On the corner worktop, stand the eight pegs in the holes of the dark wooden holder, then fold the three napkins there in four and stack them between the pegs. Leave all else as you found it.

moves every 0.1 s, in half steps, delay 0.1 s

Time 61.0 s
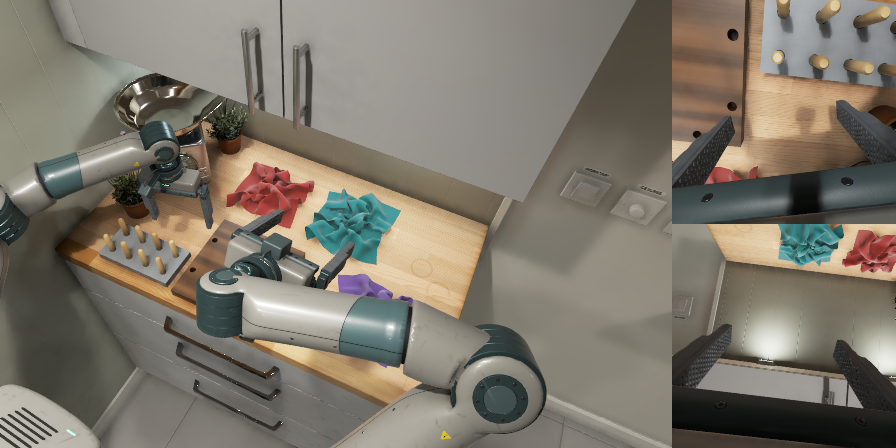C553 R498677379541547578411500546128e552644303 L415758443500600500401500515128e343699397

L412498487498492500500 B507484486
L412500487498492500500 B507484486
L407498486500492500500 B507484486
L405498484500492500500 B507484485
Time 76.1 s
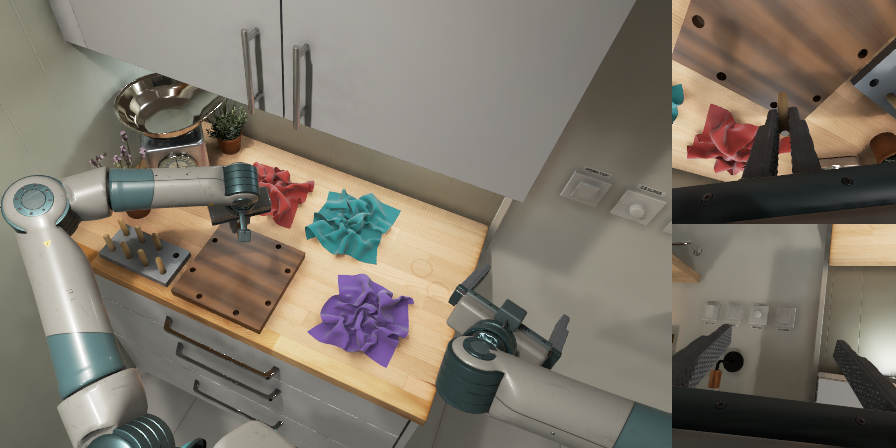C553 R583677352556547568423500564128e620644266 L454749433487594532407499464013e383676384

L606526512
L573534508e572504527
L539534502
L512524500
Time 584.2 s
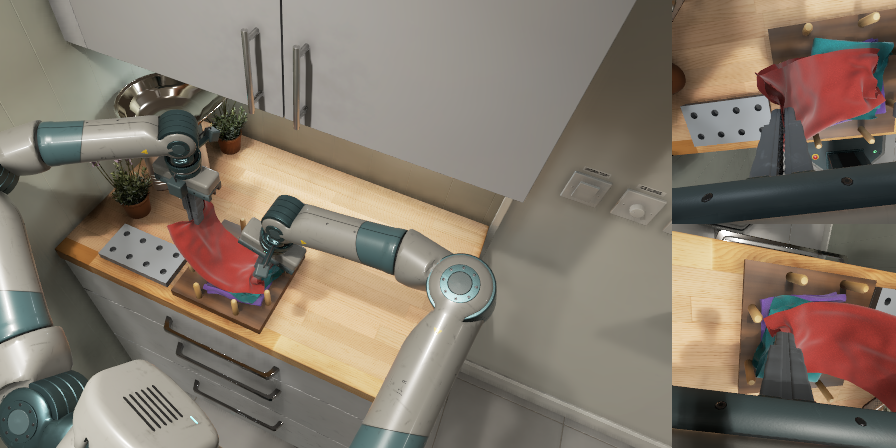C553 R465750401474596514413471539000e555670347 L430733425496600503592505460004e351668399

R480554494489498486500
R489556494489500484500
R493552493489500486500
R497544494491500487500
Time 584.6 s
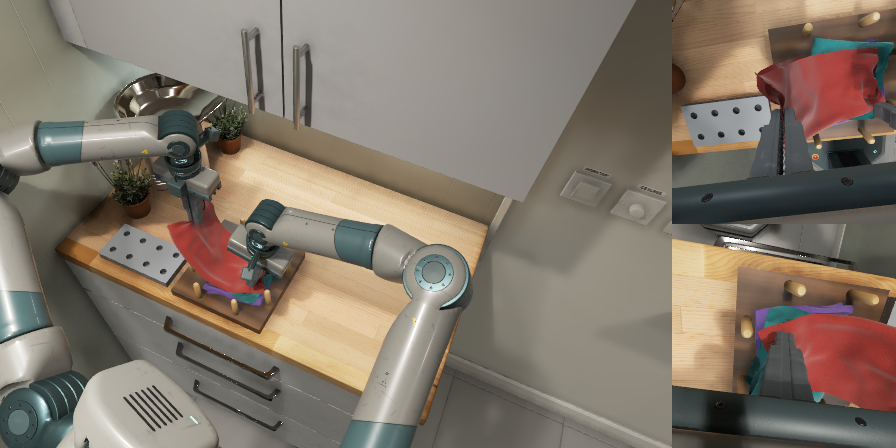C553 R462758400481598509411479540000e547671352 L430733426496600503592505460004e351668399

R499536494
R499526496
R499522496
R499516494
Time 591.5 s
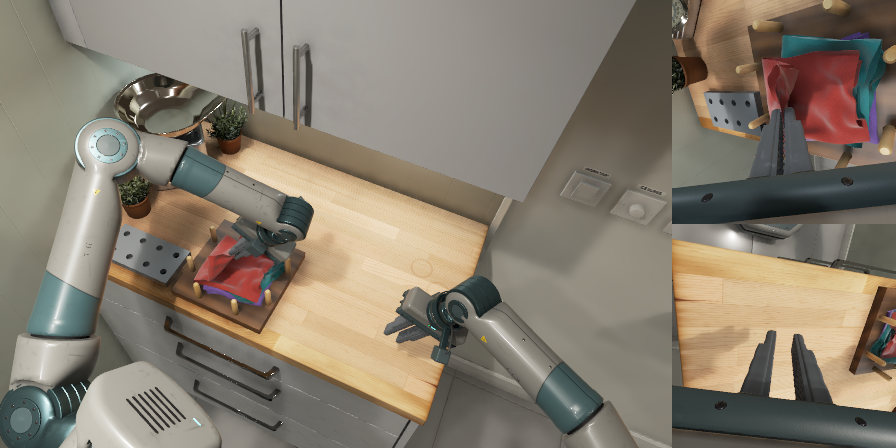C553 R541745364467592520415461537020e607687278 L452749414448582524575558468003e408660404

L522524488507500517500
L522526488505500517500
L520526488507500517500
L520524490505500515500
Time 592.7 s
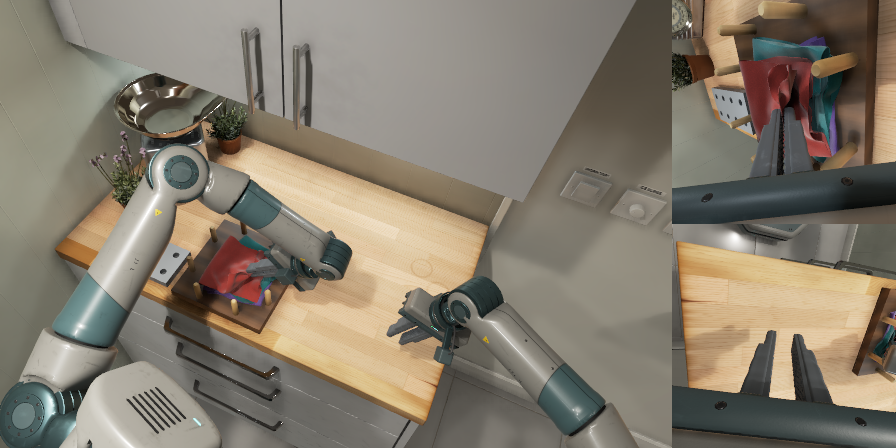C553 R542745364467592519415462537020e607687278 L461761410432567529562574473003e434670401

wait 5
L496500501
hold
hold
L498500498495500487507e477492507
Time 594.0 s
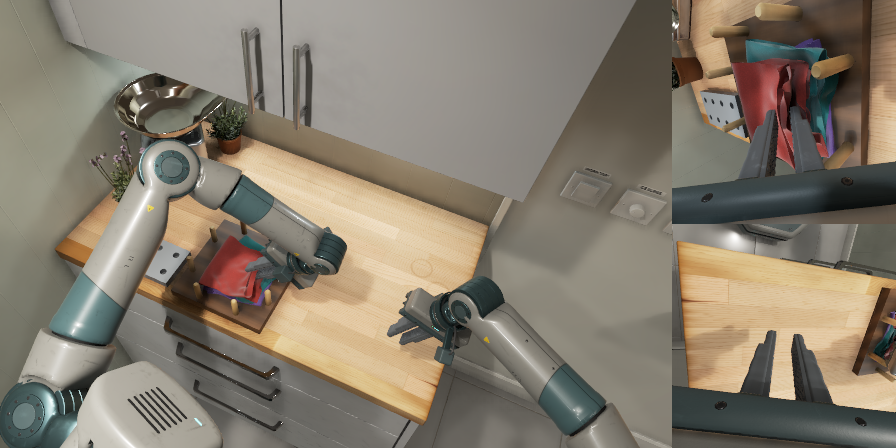C553 R542745364467592519415462537020e607687278 L461761410439575526569566470016e428669403

L506502497481500455505
L507502495481500455500
L509502494481500457500
L515502491485500464500
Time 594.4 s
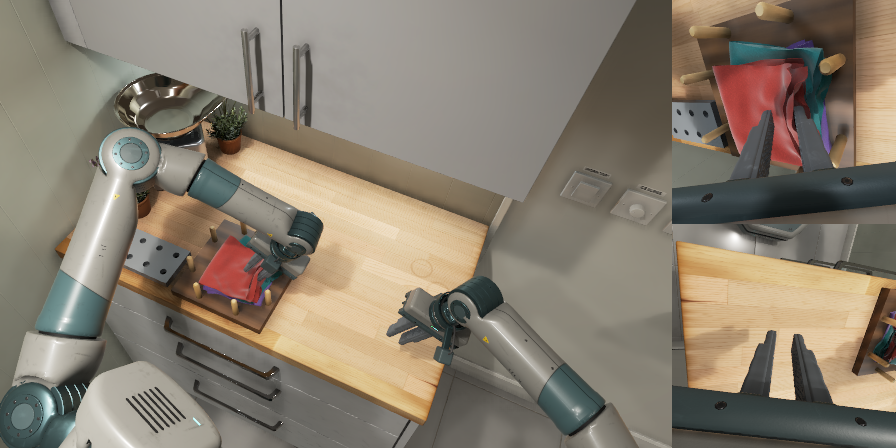C553 R542745364467592519415462537020e607687278 L462762409459590518582544464026e412668407

L522504488486498472496
L529504484490500480500
L533504483493500483500
L533504483493500483500
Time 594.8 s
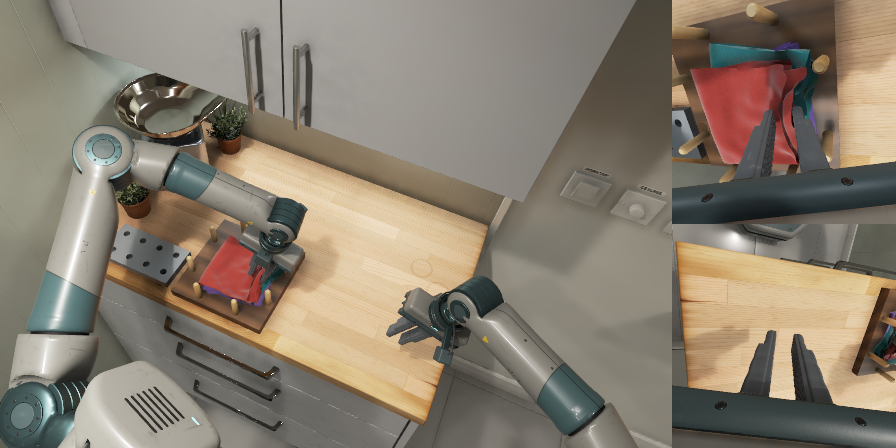C553 R542745364467592519415462537020e607687278 L465763408476596510588527461022e402671410

L531502484493500485497
L528494486493500485500e496504501
L524482487495500487500e498496498
L518466490
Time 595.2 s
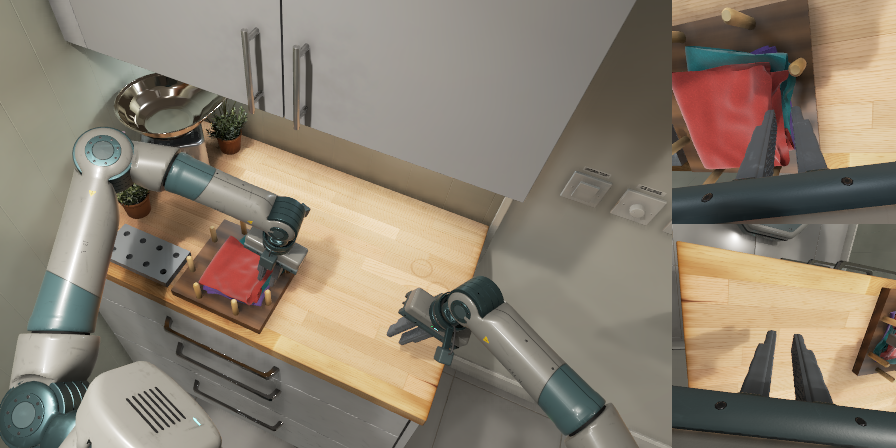C553 R542745364467592519415462537020e607687278 L471763405484598507590518460019e401673410

R498498498 L511452492499500494496
L501444496
L494440499499500496495
L484438501499500494500
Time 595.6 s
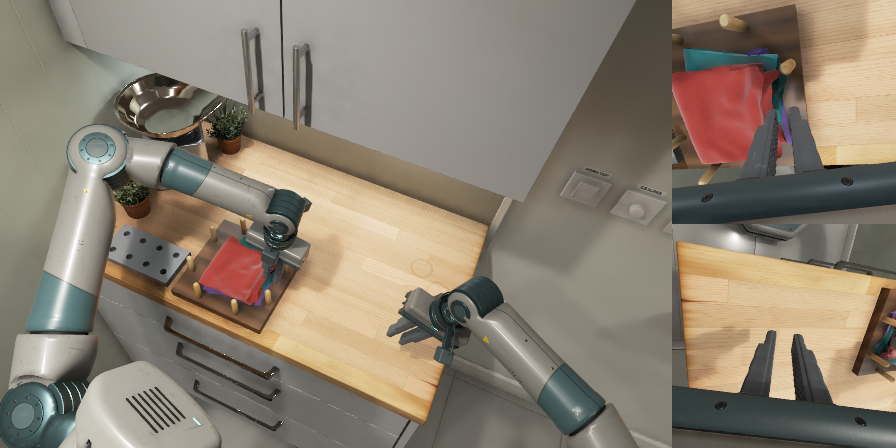C553 R542745364467592519415462537020e607687278 L474757404488599505591514460015e400669409

L474436505498500490500
L468440504496500489500
L471446506497500486500
L478464504
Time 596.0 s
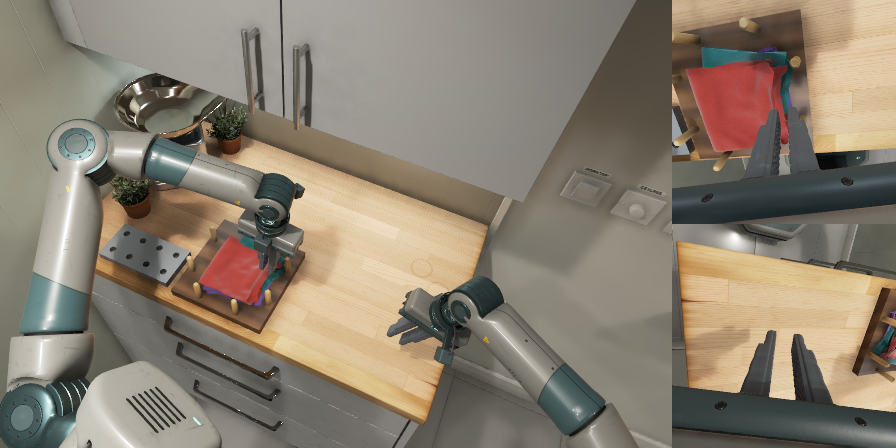C553 R542745364467592519415462537020e607687278 L471747405492600505591509460010e392666408

L488480500499500494503
L494492499
L498496498500500500495
hold
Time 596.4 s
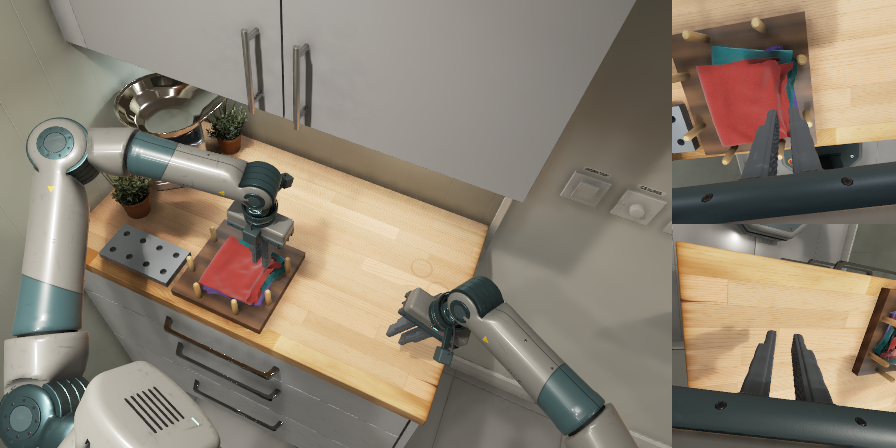C553 R542745364467592519415462537020e607687278 L468743405496600504591505460013e387665407

hold
hold
hold
R491492483499500496509 L489488486500504500512
R483486467498500492522 L482476469502510500530
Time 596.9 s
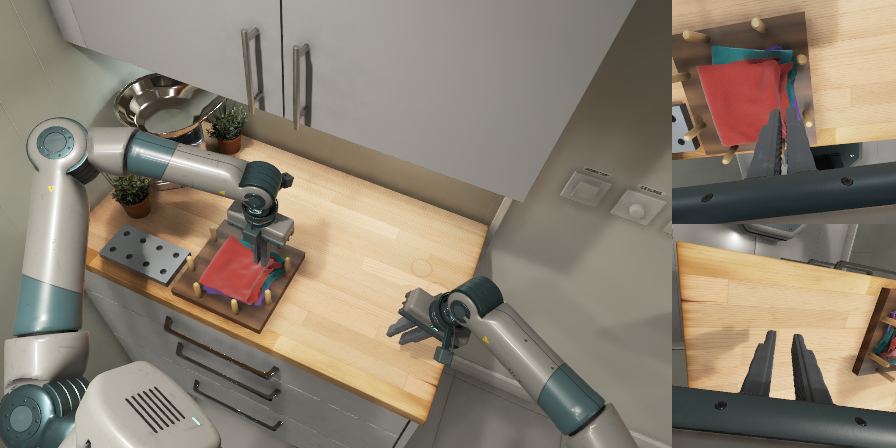C553 R542745364467592519415462537020e607687278 L469743405496600504591505460007e387665407

R475480448498500490500 L472462450504514499500
R469476437496500489512 L465456438506518499517e469466479
R468474431495500487500 L460456430506518499500e467464476
R468474429495500487513 L459460425506516499514
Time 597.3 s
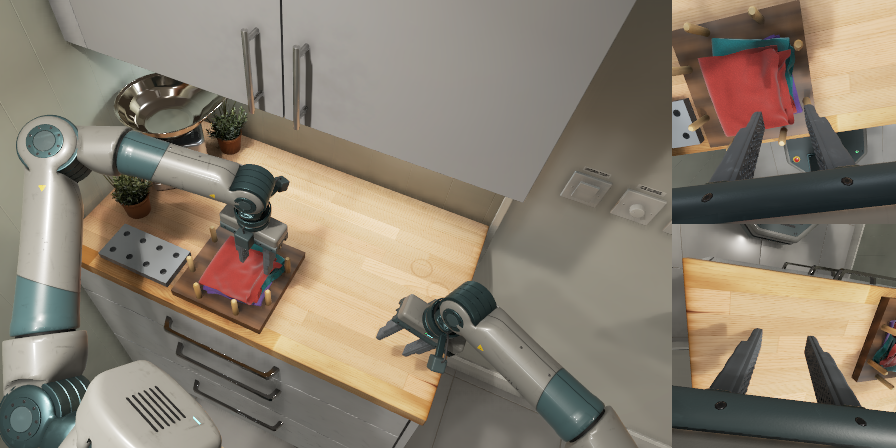C553 R539743358471594519414466537054e607685275 L465738400497600506589506454054e383662405

R468474429495500487500e490466490 L454468419504512499500
R468474429495500487512e488464492 L452474414502506500513
R468474429493500487500e489462494 L449480408
R466474429493500487513e487460496 L449486404498500500512
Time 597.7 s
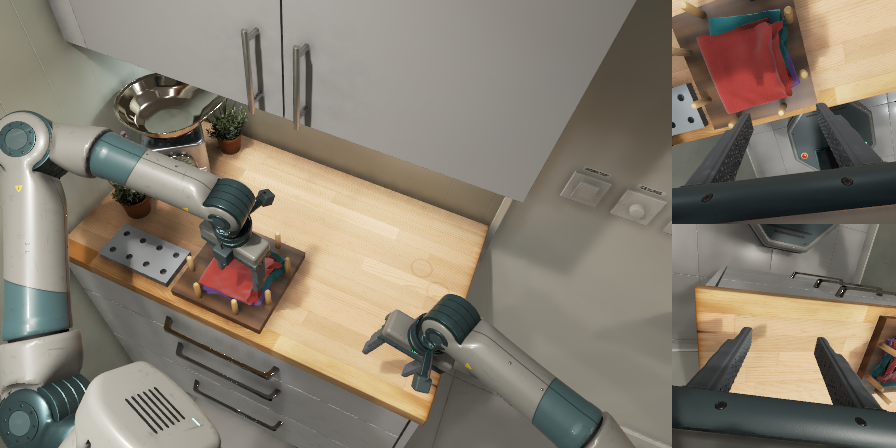C553 R534739347479596517411474538079e606680273 L459733387498600509585506448081e378656401

R468474429493500487500 L449488404
R466474431495500487508 L449490408498500500507
R471476436495500487500 L454492419
R475480444496500489500 L462494432
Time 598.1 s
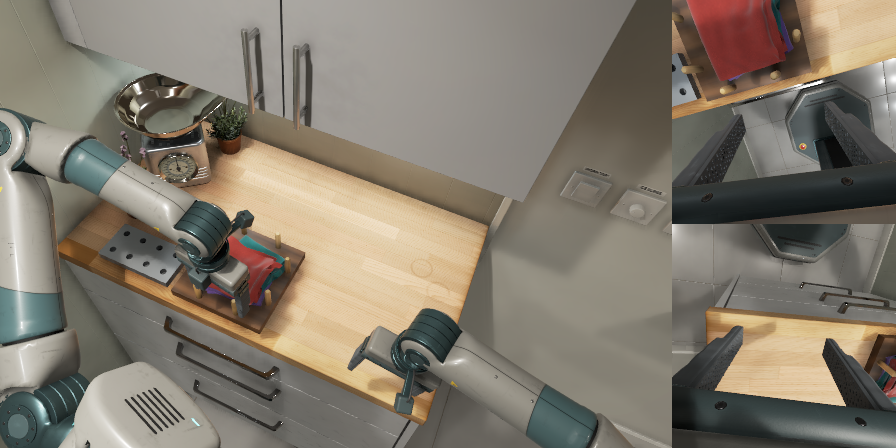C553 R529735336486598514410481539100e604674272 L451731373498600509585506448100e374651397

R482486463 L475496456
R490492480
hold
hold
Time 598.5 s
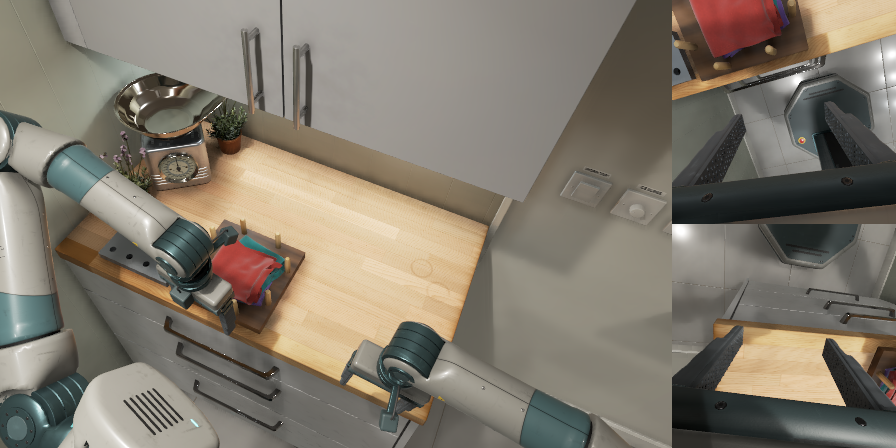C553 R526733329491599513409486539100e602670272 L446730364498600509585506448100e372649395

hold
hold
hold
hold
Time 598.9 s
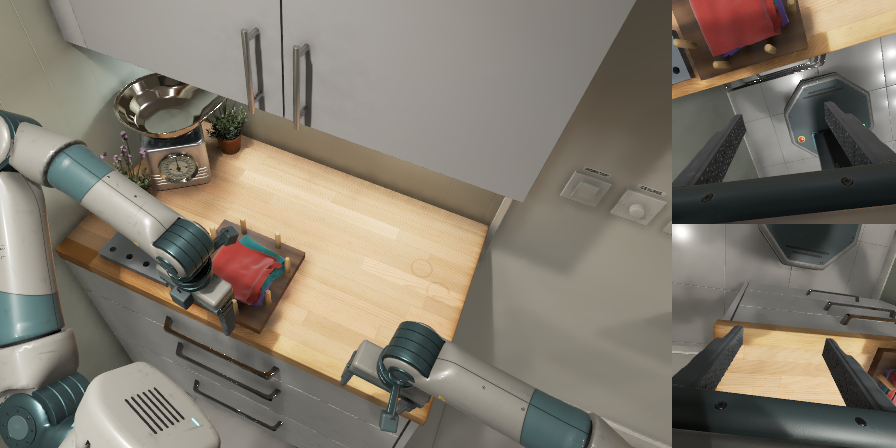C553 R526733329491599512409486539100e602670272 L446730364498600508585506448100e372649395

hold
hold
hold
hold
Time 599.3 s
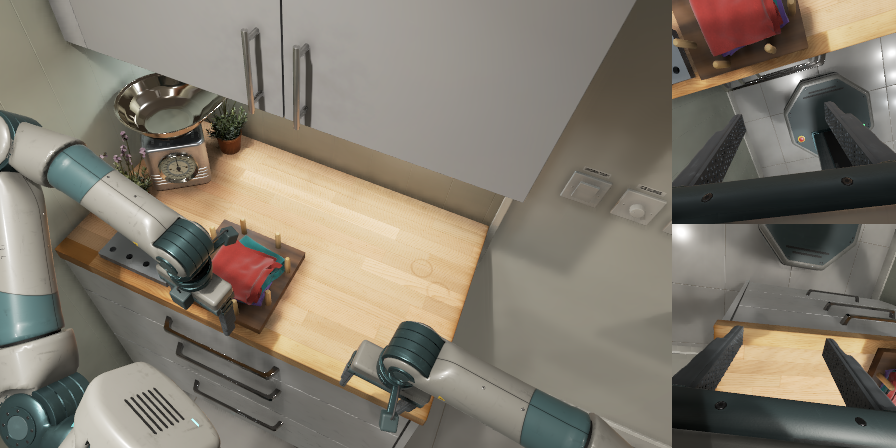C553 R526733329491599512409486539100e602670272 L446730364498600508585506448100e372649395

hold
hold
hold
hold
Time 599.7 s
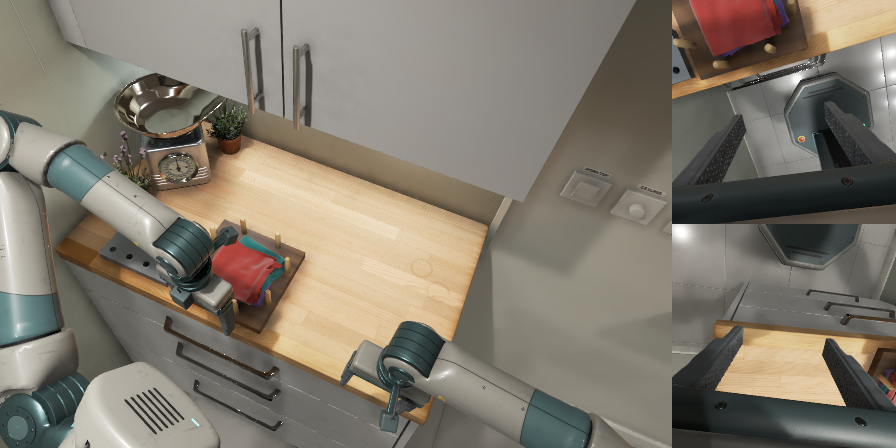C553 R526733329491599512409486539100e602670272 L446730364498600508585506448100e372649395

done
